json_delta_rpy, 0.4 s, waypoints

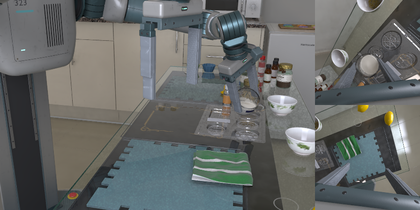R 656 -34 983, 0 0 -100, 0 -100 0, 128. L 613 400 827, 8 38 -92, -16 -91 -39, 77. Camera 1082 -575 1189, -61 71 -34, 76 65 1

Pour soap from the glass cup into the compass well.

{"right": {"position": {"x": -0.3, "y": 0.2, "z": 0.2}, "rotation": {"roll": 0.1, "pitch": -0.1, "yaw": 0.0}}, "left": {"position": {"x": 2.6, "y": -1.3, "z": -5.8}, "rotation": {"roll": 6.9, "pitch": 8.2, "yaw": 0.5}, "grip": 0.52}}
